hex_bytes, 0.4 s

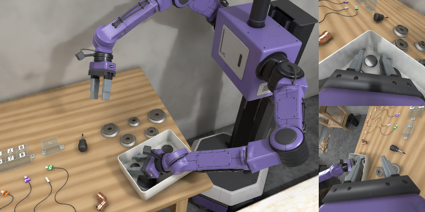R -213 722 767, -9 71 -70, -76 40 51, 54. L -92 929 615, -77 55 31, 37 -1 93, 48. Camera 958, 0 71 71, 100 0 0

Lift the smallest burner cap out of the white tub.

8008017FF8008008006CF7EA7FB8108008008007D5
